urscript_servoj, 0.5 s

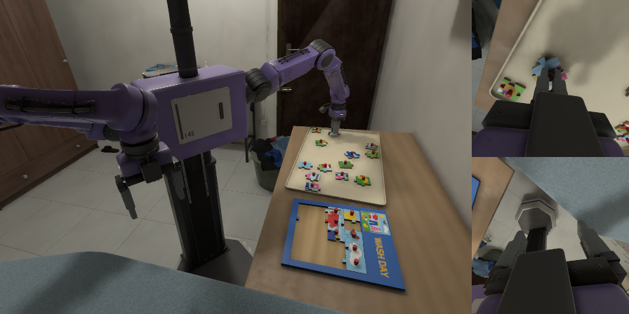R joints 155 63 42 127 86 104 -161, 381 -247 295, 0 0 -100, 0 -100 0, 94. L joints 151 67 -82 70 46 -53 -33, 43 773 36, 1 0 -100, 89 -45 0, 11. Torso joints 751. Base. Camera 858 -318 649, -75 43 -50, 53 84 -7
servoj([2.7090, 1.0930, 0.7302, 2.2220, 1.4936, 1.8080, -2.8050]) # right
rq_move(0) # right
servoj([2.6382, 1.1694, -1.4394, 1.2264, 0.8006, -0.9332, -0.5694]) # left
rq_move(226) # left
set_torso([0.751])
set_base([0.000, 0.000, 0.0000])

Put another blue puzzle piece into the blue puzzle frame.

servoj([2.7083, 1.0919, 0.7309, 2.2215, 1.4943, 1.8075, -2.8045]) # right
servoj([2.6516, 0.8086, -1.3351, 1.7123, 0.7461, -0.7298, -0.7366]) # left
rq_move(255) # left
set_base([0.000, 0.000, 0.0001])
